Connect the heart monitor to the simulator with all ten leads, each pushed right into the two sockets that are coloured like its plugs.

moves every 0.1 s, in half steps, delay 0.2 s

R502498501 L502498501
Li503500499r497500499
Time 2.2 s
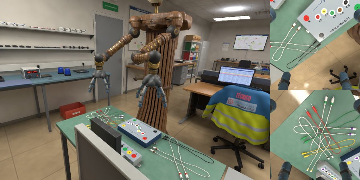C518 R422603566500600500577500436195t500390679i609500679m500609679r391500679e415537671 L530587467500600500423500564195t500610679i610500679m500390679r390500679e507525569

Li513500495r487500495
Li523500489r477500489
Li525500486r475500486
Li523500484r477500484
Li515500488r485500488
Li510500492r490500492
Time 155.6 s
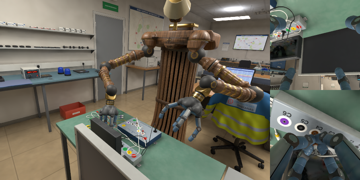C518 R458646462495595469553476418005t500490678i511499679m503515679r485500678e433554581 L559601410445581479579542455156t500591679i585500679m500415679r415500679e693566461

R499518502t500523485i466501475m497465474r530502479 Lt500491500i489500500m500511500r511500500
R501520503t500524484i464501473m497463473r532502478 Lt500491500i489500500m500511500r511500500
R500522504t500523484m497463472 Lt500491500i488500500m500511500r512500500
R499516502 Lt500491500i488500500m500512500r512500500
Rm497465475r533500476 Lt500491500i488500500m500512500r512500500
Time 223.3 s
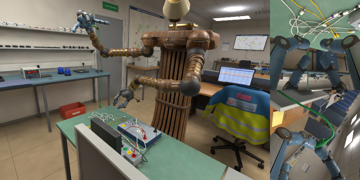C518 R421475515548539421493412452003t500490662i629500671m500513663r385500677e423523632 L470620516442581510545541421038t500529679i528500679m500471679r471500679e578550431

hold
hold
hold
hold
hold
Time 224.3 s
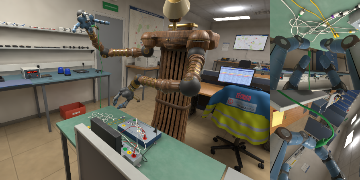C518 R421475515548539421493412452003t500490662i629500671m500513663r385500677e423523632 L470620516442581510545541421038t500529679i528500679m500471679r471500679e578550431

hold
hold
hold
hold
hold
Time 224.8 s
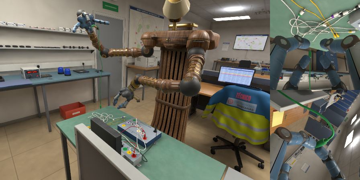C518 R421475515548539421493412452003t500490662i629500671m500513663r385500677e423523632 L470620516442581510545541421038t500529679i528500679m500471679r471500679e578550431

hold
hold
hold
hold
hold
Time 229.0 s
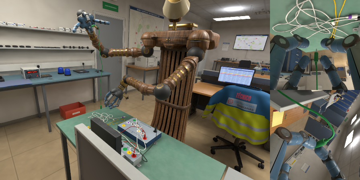C518 R421475515548539421493412452003t500490662i629500671m500513663r385500677e423523632 L445630530445581478579541454042t500531679i530500679m500469679r469500679e548570463

L453496477500500500500t500495500i494500500m500505500r505500500
L467498485t500495500r505500500
L484496491t500495500i494500500m500505500r506500500
Lt500495500i494500500m500505500r506500500
L503498499t500495500i494500500m500505500r506500500
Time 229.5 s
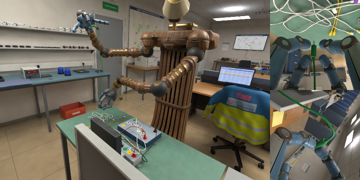C518 R421475515548539421493412452003t500490662i629500671m500513663r385500677e423523632 L434630525446581478579540454032t500525679i525500679m500474679r474500679e544566465

Lt500495500i494500500m500505500r506500500
Lt500495500i494500499m500505500r506500499
L503498499t500495500i494500499m500505500r506500499
Lt500495500i494500500m500505500r506500500
Lt500495500i495500500m500506500r505500500
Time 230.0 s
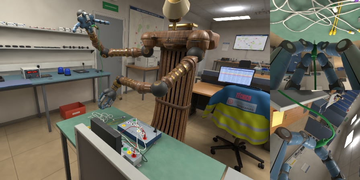C518 R421475515548539421493412452003t500490662i629500671m500513663r385500677e423523632 L434630525446581478579540454017t500517679i516500679m500481679r483500679e544566465

Lt500495500i499500500m500506500r500501500
Lt500495500m500501499r500500499
L503498499t500495497i490500495m500509495r510500495
Lt500487491i476500486m500522486r524499486
Lt500479484i465500476m500534476r535499476
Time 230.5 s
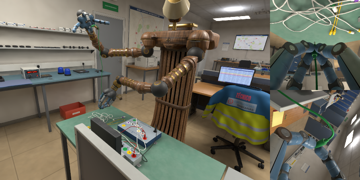C518 R421475515548539421493412452003t500490662i629500671m500513663r385500677e423523632 L434630525446581478579540454009t500512680i514500679m500484680r485500679e544566465

Lt500477483i464500473m499535474r536499474
Lt500478484
Lt500479485r534499475
L504498500
L505498498r534498475
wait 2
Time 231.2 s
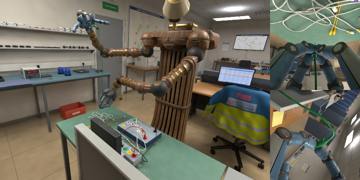C518 R421475515548539421493412452003t500490662i629500671m500513663r385500677e423523632 L434630525446581478579540454005t500511677i512500679m501486678r487501678e544566464

hold
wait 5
R515534490e504528502 L532492495500504496500
R526572478e509558505 L564488491503510490500
R533588472e512574502 L585486489505514487500
R533588472e514574499 L596484486504516484500r534497475
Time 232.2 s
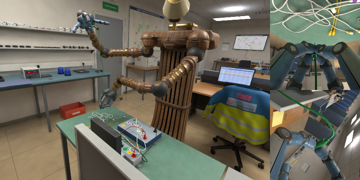C518 R423480514548539421493412452003t500490662i629500671m500513663r385500677e424529633 L439629524447582479579539452005t500511677i512500679m501486678r487501678e548566460

R532590474e515570497 L602484485504518484500
R531590476e518570496 L599486485504518484500
R531590476e520568497 L601488486505516482500
R529590475e522566496 L601486486506516481500
R529590475e523564495 L602486487505518482500
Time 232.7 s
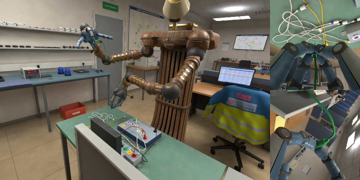C518 R431505506548539421493412453003t500490662i629500671m499513663r385500677e429549633 L464626520456589490575531442005t500511677i512500679m501486678r487501678e563564446

R530588473e526562494 L601486486505518482500
R530588473e527562492 L602488487503518481500
R529588475e530560491 L600496488504518480500
R531590476e532560492 L593520489506518481500
R529590475e533556490 L581544489505516482500i465499473m498535474r533496476
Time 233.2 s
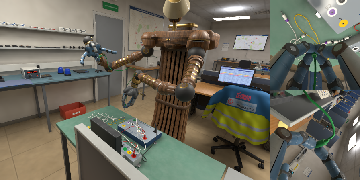C518 R438531499548539421493412453003t500490662i629500671m499513663r385500677e437567632 L492623517469595500569522431005t500511677i512500679m501486678r487501678e579560435

R530590473e533556490 L556566494502510488500
R530588473e535552490 L531576497501504494500
R529590475e537552490 L514568499
R529590475e538550489 L506550501
R529590475e539548487 L502526501
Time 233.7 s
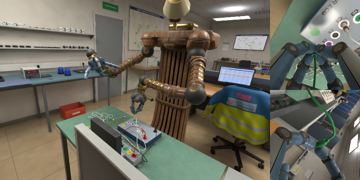C518 R445556491548538421493412453003t500490662i629500671m499513663r385500677e447582630 L507638515479598505564518425005t500511677i512500679m501486679r487500678e590564433

R529586475e539544487 L503506499
R529580477e536538488
R527570480e531532489
R516540488
R506512497
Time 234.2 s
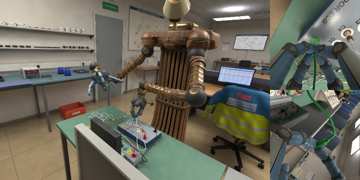C518 R453579485548538421493412453003t500490662i629500671m499513663r385500677e458595628 L507643515480598505564518425005t500511677i512500679m501486679r487500678e590566434

hold
hold
hold
hold
L504504502498502499500
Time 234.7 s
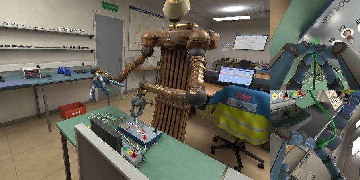C518 R454583484548539421493412452003t500490662i629500671m499513663r385500677e459595628 L507643515480598505564518425005t500511677i512500679m501486679r487500678e590566434

L503510504
L503512504
L504510502
L504508502
L502508501
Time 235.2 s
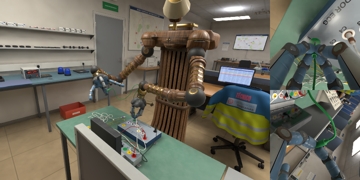C518 R454583484548539421493412452003t500490662i629500671m499513663r385500677e459595627 L507645516480598505563517424005t500511677i512500679m501486679r487500678e590567435

L502510501
L502514501i465499474m497536473r533495476
L502516501
L503518499
L503520499
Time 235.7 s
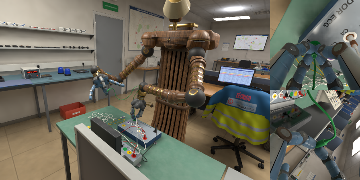C518 R454583484548539421493412452003t500490662i629500671m499513663r385500677e459595627 L507648516480598505563517424005t500510677i512500679m500485679r487500678e590568435

L502522501
L502516501i465500474m500535475r535500475
hold
hold
hold
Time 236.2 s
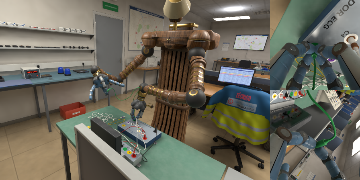C518 R454583484548539421493412452003t500490662i629500671m499513663r385500677e459595627 L507649516480598505563517424005t500510677i512500678m501486678r487501678e590569435

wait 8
L502514501t500483489i471500480m499528481r528499481
L502512501t500493496i488500494m500512494r512500494
L502510501t500501500i501500500m500499500r500500501
L502508501t500501500r499500500
Lt500501499i502500499m500498499r499500499
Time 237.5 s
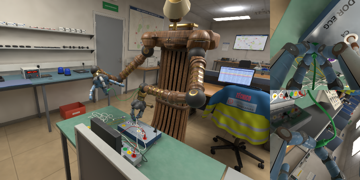C518 R454583484548539421493412452003t500490662i629500671m499513663r385500677e459595627 L507649516480598505563517424007t500512678i513500679m501485679r486501679e590569435

L502500501t500502499i502500499m500498499r499500498
L503482499t500505500i506500500m500495500r495500499
L502462496i505500500m500497500r496499499e489476492
L500440496497500496500t500509501i509500500m500493500r491499500
L498424495498500492500t500513501i512500500m499489500r488499501
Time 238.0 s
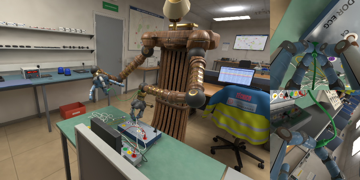C518 R454583484548539421493412452003t500490662i629500671m499513663r385500677e459595628 L507646515480598505564517425017t500517677i518500678m501480678r482501678e589567434

L494414490497500485500t500513501i512500500m499489500r488500501
L492406485495500479500i509500501
L490404476495500477500m500496501
L488410468494502481500t500498501i499500501m500501501r501500501e454432493
L489438467488506498500t500496498i494500498m500505498r506500498
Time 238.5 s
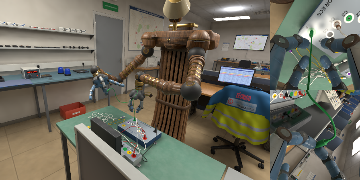C518 R454583484548539421493412452003t500490662i629500671m499513663r385500677e459595627 L506623512494600501565505424042t500531679i531500679m500469678r469500678e578553432

L495466468481510515500t500498500i498500500m500502500r501500500
L499478468479514523500i499500500m500501500r501500500
L499480468479514523500
L497480469479514523500
L497480469478514524500
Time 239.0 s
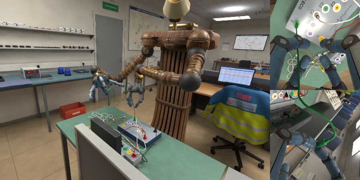C518 R454583484548539421493412452003t500490662i629500671m499513663r385500677e459595628 L503612502483598486558499418038t500529679i529500679m500471679r471500679e577542428

Rm500476480 L497480469478514524500
L498482470478512524500e517470486
L497482469478512524500
L497482469479514525500
L497480469479514525500
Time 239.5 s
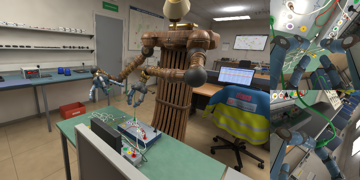C518 R454583484548539421493412452003t500490662i629500671m500513663r385500677e459595628 L500607493459587471548493412038t500529679i529500679m500471679r472500679e581534425

L499480468478514524500
L498482467478514524500
R506504497 L497482469478514524500
R521522482 L497482469478514524500
R541542463 L497482469479512525500
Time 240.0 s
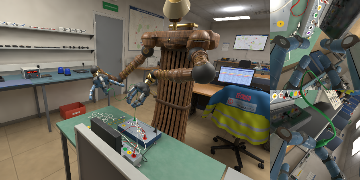C518 R454583483548539421493412452003t500490662i629500671m500513663r385500677e459595627 L498601484437568462538484409038t500529679i529500679m500471679r472500679e589529421

R555554448e523526469 L495482468480512524500e530482491
R563556443e523524467 L495482468479514523500e528480490
R562542445e518518467 L490480472478514524500e527486492
R556526451e512512465 L486480476479514525500e523494495
R534512471e505506478 L483482486480512524500e510500499
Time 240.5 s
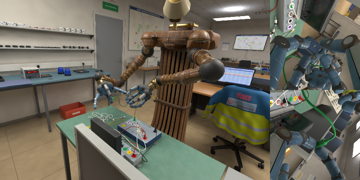C518 R468596470548539422493412452003t500490662i629500671m500513663r385500677e465602620 L495595475420544460531473409038t500529679i529500679m500471679r472500679e597525419

R514502492 L481488497482512520500
L486492504
L495496504495502504500
L501498503499500502500
hold
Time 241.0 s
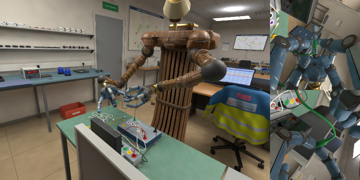C518 R472598466548539421493412452003t500490662i629500671m500513663r385500677e466602617 L491592473412528463527466410038t500529679i529500679m500471679r472500679e598525419

hold
hold
R499500502
hold
L501500503
hold
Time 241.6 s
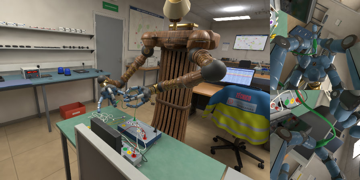C518 R472598466548539421493412452003t500490662i629500671m500513663r385500677e466602617 L491592473411528463528466410038t500529679i529500679m500471679r472500679e598526419

hold
hold
L494496506500510504500
L484494512502520508500
L476492510505526512500
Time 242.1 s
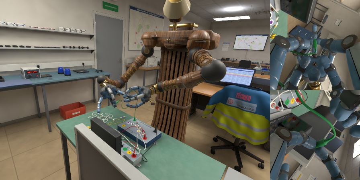C518 R471598466548539421493412452003t500490662i629500671m500513663r385500677e466602617 L490592474410526465526467409038t500529679i529500679m500471679r472500679e598525419

L471492507506530515500
L469500499504532514500
L470508488503530511500e547500494
L471516478503520506500e550524495
L473518474t500497500i497500500m500503500r503500500e525526500
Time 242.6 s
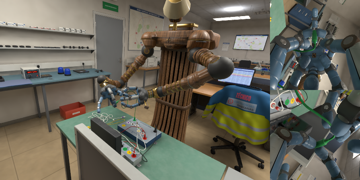C518 R471598466548539421493412452003t500490662i629500671m500513663r385500677e466602617 L481592475402517490505472404038t500529679i529500679m500471679r472500679e607522417

L478514477t500495500i495500500m500505500r505500500e504512500
L485510485t500495500i495500500
L492506493t500495500i495500500m500505500r505500500
R501496503 Lt500495500i495500500m500505500r505500500
Lt500500499i495500500m500505500r505500500
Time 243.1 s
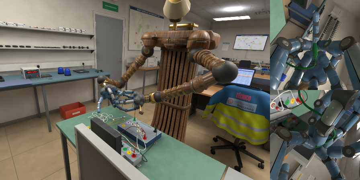C518 R471598466548539421493412452003t500490662i629500671m500513663r385500677e466603617 L476595469401516494502473404028t500523679i524500679m500476679r476500679e610526417

Lt500501500i494500500m500505500r505500500
Lt500502500i499500500m500505500r505500500
L501498503m500505500r503500500
Lm500506500r501500499
Lt500497499i492500497m500505497r506499497
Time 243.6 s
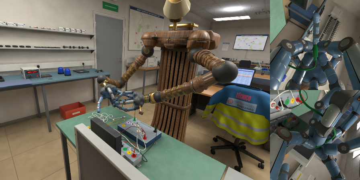C518 R471598466548539421493412452003t500490662i629500671m500513663r385500677e466602617 L476595469401516493502473404021t500523679i521500680m500482680r481501680e610526417

Lt500489494i481499490m500516490r517499490
Lt500481490i469499482m500527481r529499482
Lt500479486i464499474m499533475r535499475
Lt500481488m498530477r532498477
Lt500484490m497528479r530498478
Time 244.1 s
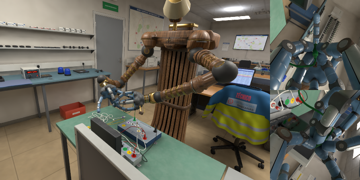C518 R471598466548539421493413452003t500490662i629500671m500513663r385500677e466602617 L476596469402516493502473404006t500515675i517501679m503489676r487502676e610526417

hold
Li465499475
hold
hold
hold
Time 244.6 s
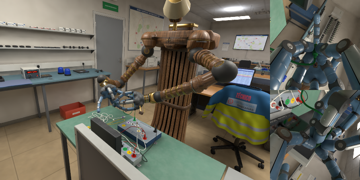C518 R471598466547540421493413452003t500490663i629500671m500513663r385500677e465602617 L476596469402517493502473404006t500514675i517501679m503489676r488502676e610526417

hold
Rm500477480r499500500
Rt500508492m500485487r490500495
Rt500496497i509500494m500499495r483500491
Rt500489501i516500487m499508500r477500486
Rt500488501i517500486m499510501r481500487
Rt500489503i514501488m499510502r485500488 Li470501478m495528479r528499479
